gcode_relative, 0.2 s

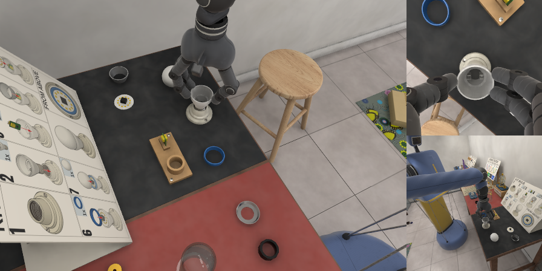R 781 -71 86, -1 1 -100, 100 3 -1, 47, tips 0 -36 176, 15 34 176, -15 34 176. Camera 639 402 664, 14 -53 -84, -92 -39 9

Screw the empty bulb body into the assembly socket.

G91 G1 X0.0 Y0.3 Z0.0 A0.0 B0.0 C0.0 S32.3
M100 (thumb) 0.0 -6.8 0.4
M100 (index) 0.0 4.5 0.4
M100 (middle) 0.0 4.6 0.3
